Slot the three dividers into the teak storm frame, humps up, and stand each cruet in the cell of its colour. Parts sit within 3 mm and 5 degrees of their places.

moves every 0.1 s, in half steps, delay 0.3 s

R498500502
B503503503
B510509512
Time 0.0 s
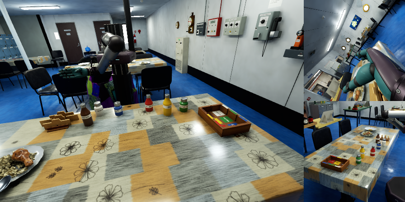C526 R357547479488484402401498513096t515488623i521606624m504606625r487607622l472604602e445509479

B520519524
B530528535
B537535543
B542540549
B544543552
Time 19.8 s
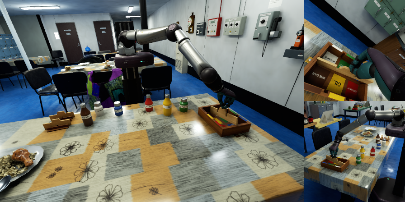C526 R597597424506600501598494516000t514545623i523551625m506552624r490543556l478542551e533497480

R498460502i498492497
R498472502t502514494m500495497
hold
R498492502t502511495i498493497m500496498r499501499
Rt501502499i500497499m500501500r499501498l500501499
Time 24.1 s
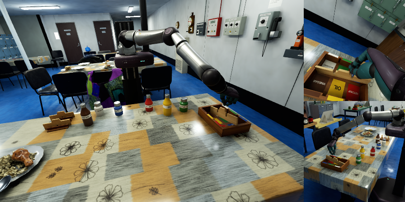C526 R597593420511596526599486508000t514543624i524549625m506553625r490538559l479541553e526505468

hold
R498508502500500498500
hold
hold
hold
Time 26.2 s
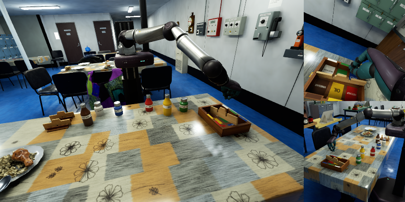C526 R597581420512596527599486507000t514543624i524549625m506553625r490538559l479541553e527496470

R499502494511498498500
R499506484521496496500
R501510478529494496500
R501508476530494494500
R495506485526496495500
R493500496515498495500
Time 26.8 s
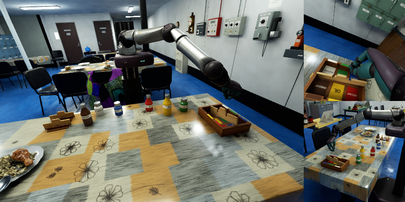C526 R598582418512593535598484508000t514543624i524549625m506553625r490538559l479541553e523505463

hold
Re480528490
hold
hold
hold
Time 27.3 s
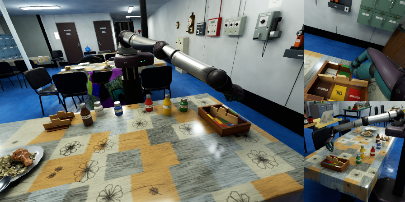C526 R598583416513588546598481508000t514543624i524549625m506553625r490538559l479541553e512521454

hold
hold
R497500505496500501500t501488500i501513500m500510500r500503507l500499504e529472518
R496504509489500502500t501480500i500521500m500515500
R496508518479498502500m500516500l500499503
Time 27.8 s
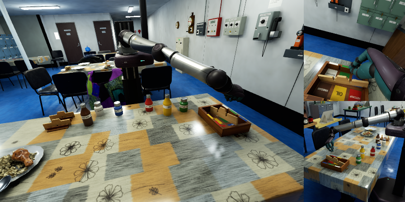C526 R598583416513588546598481508000t514543624i524550626m506553625r490538559l479541553e510523454

R495512523471498504500r500500502l500500502
R495516525462496504500r500500501l500500502
R495520525458496505500
R494522527456496507500
R494522527454496507500l501499501
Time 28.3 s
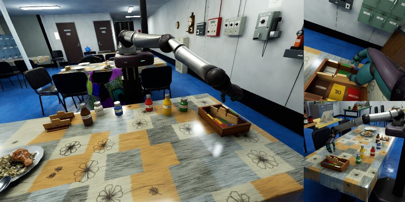C526 R598585419512593533598483511032t515523624i524570625m506571625r490540566l478540558e523509465

R494522527454496507500
R494524527454496507500
R495524525456496507500
R495522523458496505500
R496516520466496505500
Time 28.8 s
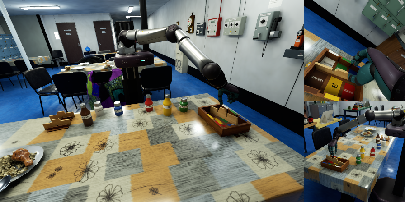C526 R598591422508600504598492518033t515523624i524570625m506571625r490540566l479539560e534499482

R495512515475498503500
hold
hold
R497498503496500501500
hold
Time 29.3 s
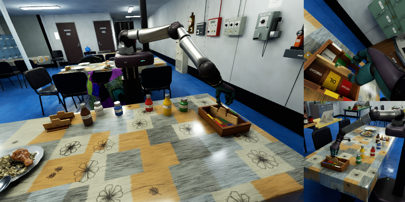C526 R597594425505598482598499521033t515523624i524570625m506571625r490540566l479539560e538496493

hold
R498498502500500500500
R498500502t500505500i500495500m500496500
R500510502
R500524502i500495500m500496500
R500538500t500504500i500497500m500496500
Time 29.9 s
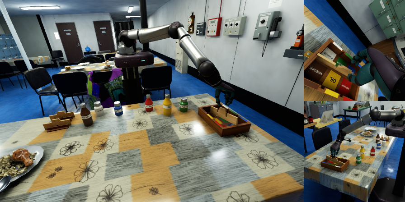C526 R597594425505598480598500521033t515523624i524570625m506571625r490540566l479539560e538496494

R500546500t500504499i500497499m500499500r500500499
R498544500t500502500i500499500m500498500r500500499
R498536502t500504499i500497499m500498499l500500499
R498522502t500498500i500501500m500501500r500500501l499500500
Rt500504499i500498499m500498499r500500499l500500499
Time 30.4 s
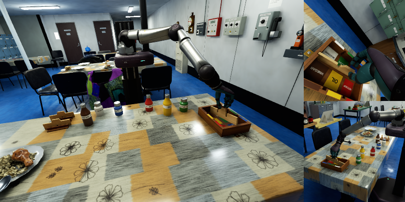C526 R597601425504598481598500521019t516530624i524563625m506565625r490540566l479539560e538501492

Rt499497501i500502501m500502501r500500501l500500501
Rt500503500i500499500m500499500r500500499l501500500
Rt500507498i499497499m500497499r500500497l500501498
Rt500499500i500501500m500499500r499500500l501500500
Rt500501501i500497501m500497501r500500501l500500501
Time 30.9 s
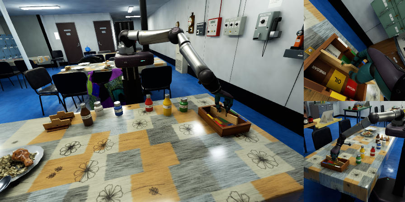C526 R597605425505598481598500521018t515531624i524563625m506565625r490540566l479539559e538503491

Ri501498501r500500502
Ri500496500m500496500
Rt500504500i500494500m500495500
Rt500504500m500495500
Rt500504500i500494500m500495500
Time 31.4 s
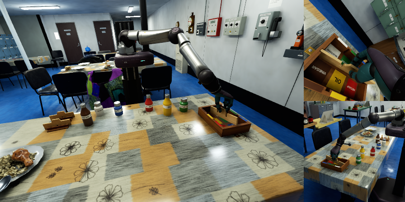C526 R597605425505598481598499521011t515534624i524560626m506561625r490540566l479539560e538503491

Rt500499500i500499499m500495500
Rt500504498i499496498m500499499
Rt501512496i498494498m500497498r500500498l500500498
Rt502519493i498492497m499495496r500500497l501500497
Rt502519494i498491497m499493497r500500497
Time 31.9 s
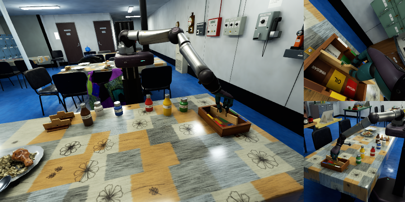C526 R597605425505598481598499521006t515534625i524555626m506555626r490540566l479539560e538503491

R498492502502500500500r500500497l501501497
R498486500506500501500t502517494m500493497r500500497
R500476498512500502500i498490496r500500497l500500498
R501468496516500503500m500492496r500500497l500500498
R501464496518500504500
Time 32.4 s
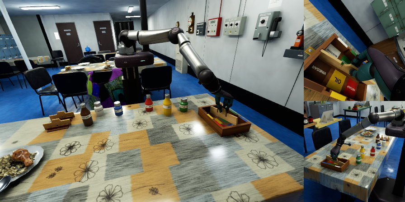C526 R597604425504598482598500520003t515538624i524555626m506556625r490540561l479540555e538503491

R501460496520500504500t501516494r500501497l500501498
R499460496522500505500
R499462496520500504500
R498472498514500503500r499501499l500501498
hold
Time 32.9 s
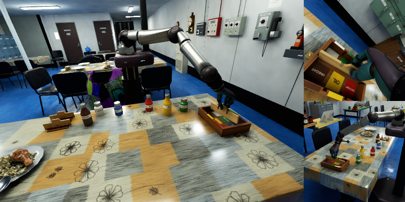C526 R598598424502600492598500520003t515537624i524555626m507555625r490540558l479541553e536501486

hold
Rt502517494r500502499
R498496502
hold
R498498502500500498500
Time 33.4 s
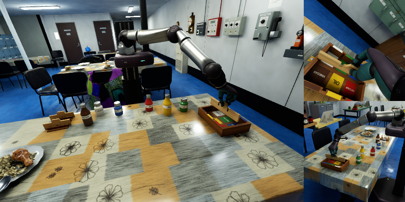C526 R598594424500600500598500520003t515537624i524555626m507556625r490543556l478542551e535501484

R495502503499504496500
R493506503497506493500
R493510503497506493500
R495512503
R495514503498504498500
R497514503498502498500
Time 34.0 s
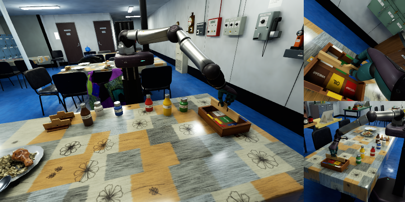C526 R597595424503600499598497518003t515537624i524555626m507556625r490543556l478542550e535500485

R497512503
R498512502
R498512500504500501500
R498512500506500501500
R498510500506500501500
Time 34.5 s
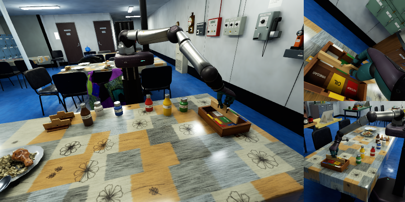C526 R597599424504600498599496517003t515537624i524555626m507556625r490543556l478542550e535502485

hold
hold
hold
hold
R498508502
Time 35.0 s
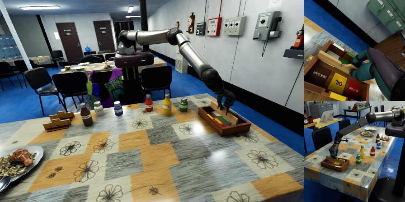C526 R597601424504600501599496517003t515537624i524555626m507556625r490543556l478542550e534504482

R498520502
R498534502
R498538502
R498538502
R498532502
R496522501
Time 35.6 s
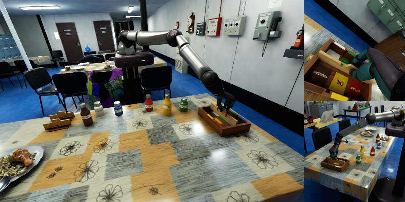C526 R597606424503600501599496517003t515537624i524555626m507556625r490543556l478542550e534508481

hold
hold
hold
hold
R498496502t502509497i499496498m499496498
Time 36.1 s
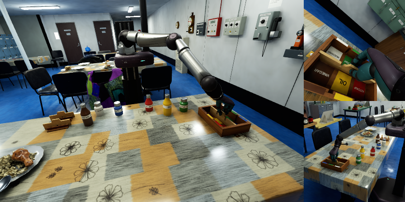C526 R597610424504600501599496517003t515537624i524555626m507556625r490543556l478542550e533511480

Rt501500500i500499500m500499500
R498494502t500498500i500502500m500502500
R498490502t500496500i500504500m500504500
R498480502t500490499i501512499m500511499r500499502l500499501
R496466499t500484500i500517500m500516500r500497503l501498505
R487440495t500488500r500499505l500499504
R472418488500502500500i499507500r500499503l501498504e508440518
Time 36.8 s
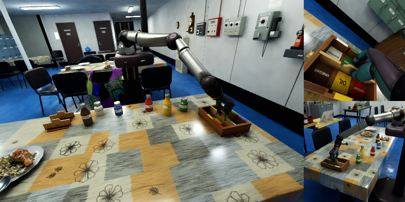C526 R597609424504600501599496517014t515532624i524560625m507561625r490543556l478542551e533510480

R442410475500508500500r500501504l501499504
R412414463500516500500r500501504l501499504
R387428454502522500500r500501503
R374442449502524500500r500500502
R368454447502526502500l500500501
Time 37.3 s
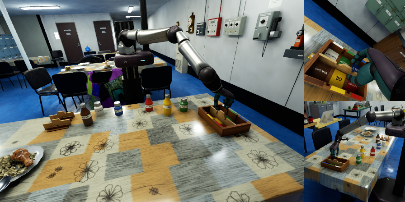C526 R588593419504600500599496511039t515520624i524574625m507574625r490542564l479539558e534498483

R366460449502526502500r500499501e482456480
R363466451500526502500e480462477
R359470452500524502500r500499501e478470471
R359474454500524500500e475472466
R356478457502524500500e471476461
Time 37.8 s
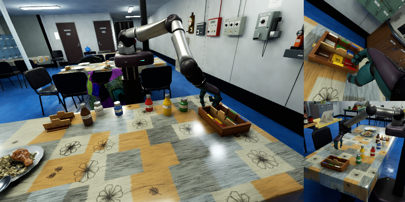C526 R565585410503600501600497495039t515520624i524574625m507574625r490541565l479539560e531486480

R355480459500524500500e469478461
R354482465500524502500e468482458
R353484469500526502500e466482458
R352486473502526502500e463488453
R350488476502524500500e461494451
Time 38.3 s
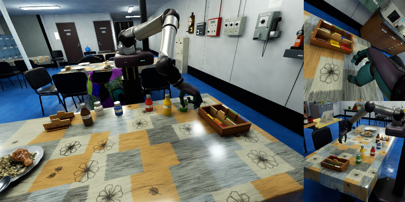C526 R534581400503600500597497477039t515520624i524574625m507574625r490540566l479539560e526481473

R351490481502524500500
R350490485500524500500
R349492488500524500500
R348494492500524502500e450500448
R349494499500524502500e446506448
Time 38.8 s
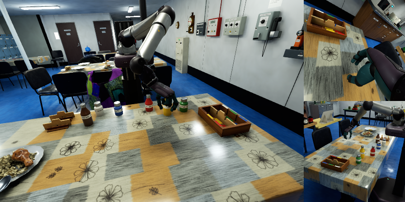C526 R507579395503600500593497462039t515520624i524574625m507574625r490540566l479539560e518478463

R348496503500524502500e445508450
R349496509500524500500e439508448
R348498513502524500500e435510447
R349500517502524500500e428514446
R350500521500524500500e425516447
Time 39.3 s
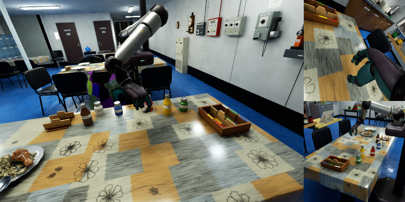C526 R474578395502600499584498446039t515520624i524574625m507574625r490540566l479539560e507479453

R351502526500524500500
R353502530500524502500
R352504534500524502500
R353504538500522502500
R354506543500522500500e404524461
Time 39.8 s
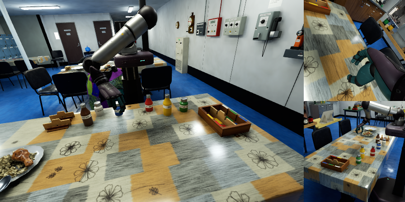C526 R448578398502600499575498434039t515520624i524574625m507574625r490540566l479539560e492481442

R356506545502522500500e403530465
R357508549502522500500
R358508552500522500500
R359510556500520500500
R363510559500520502500
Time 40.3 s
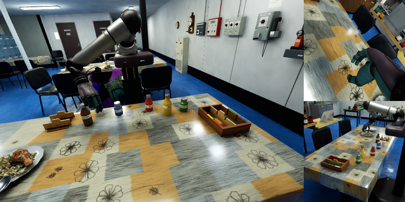C526 R419580406502600500564499423039t515520624i524574625m507574625r490540566l479539560e473485435

R362510561500520502500e389530493
R364512563500520502500
R365514566500520500500
R367516568500520500500
R369516570500520500500
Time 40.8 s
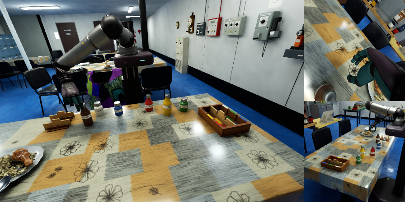C526 R391582417501600499552499415039t515520624i524574625m507574625r490540566l479539560e450491432

R371518571500520502500e388534525
R372520573502520502500
R374522575502520502500
R373524577500520502500
R375528578500520502500
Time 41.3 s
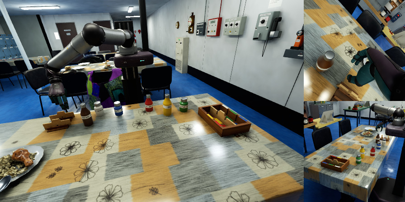C526 R362586432501600500539499408039t515520624i524574625m507574625r490540566l479539560e426497436

R378534576500518502500
R389540570500514502500
R403544563
R428544548
R454542533e454544541
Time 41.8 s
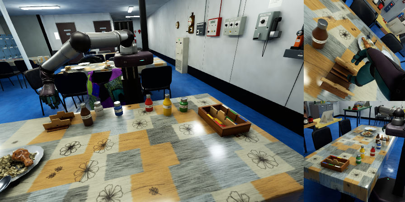C526 R337593446500600500528500404039t515520624i524574625m507574625r490540566l479539560e404504447

R478530518
hold
hold
R500500502
hold
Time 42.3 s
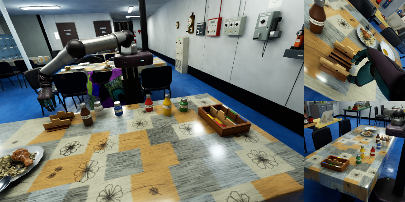C526 R329599451500600500527500404039t515520624i524574625m507574625r490540566l479539560e395511455

hold
R502498502
hold
R503498503
R505498503
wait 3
R502514500t500503500i500497500m500496500
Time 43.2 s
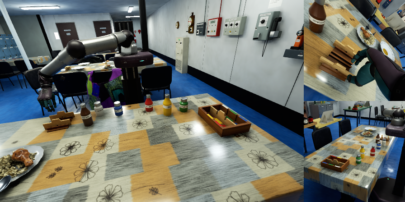C526 R329599451500600500527500404039t515520624i524574625m507574625r490540566l479539560e395511455

R502532500t500505500i500495500m500495500
R502552500i500495500m500495500
R502562502t500504500i500496500m500496500
R502562502i500499500
R502550500t500508498i499496499m500496498r500500498l500501498
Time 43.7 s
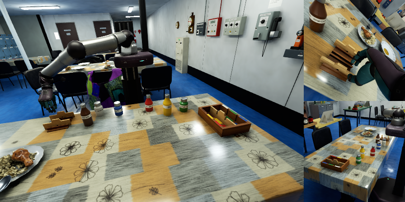C526 R329605451500600500527500404029t515524624i524569625m507569625r490540566l479539560e394514456

R502532500500500500500t500502500i500499500m500498500r500499500l500501500
Rt500505499i500496499m500497499r500500499l500500499
R502506502t500497501i500501501m500502501r500500501l500500501
hold
hold
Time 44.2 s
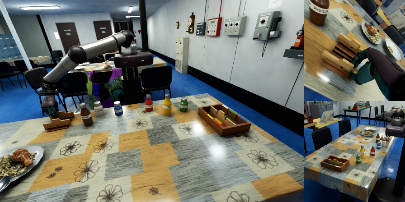C526 R329613451500600500527500404021t515529624i524565625m507565625r490540565l478539559e393519458

hold
Rt500505500i500494500m500495500
hold
Rt500505500i500493500m500495500
Rt500504500i500493499m500495500
Rt500504500i500493499m500495500
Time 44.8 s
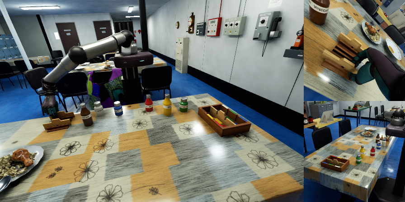C526 R329613451500600500527500404017t515531624i523562626m507563625r490540566l478539559e393519458

Rt499504500i500494500m500495500
Rt499504500i500495500m500494500
Rt500499500i500501500m500495500
Rt500502499i500498499m500499499
Rt501510497i499494498m499498498r500500499l501500499
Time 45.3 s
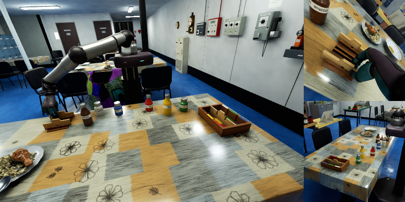C526 R329613451500600500527500404006t515535625i524555626m507556626r490540566l478539559e393519458

Rt501517495i498491497m499495497r500500497l501500497
Rt502519493i497490496m499492496
R502496502r500500497l501500497
R502486502i498489496r500500497l500500498
R502472500t502517494l500500498
